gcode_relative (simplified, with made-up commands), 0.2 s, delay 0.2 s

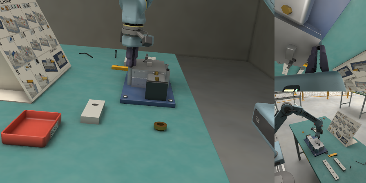R 614 -81 90, 1 0 -100, 73 69 1, 8. Base. Camera 571 902 317, 1 -95 -31, -100 -4 8

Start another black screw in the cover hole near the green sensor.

G91 G1 X0.3 Y-2.6 Z-0.1 A0.2 B0.3 C-25.5 S0.4
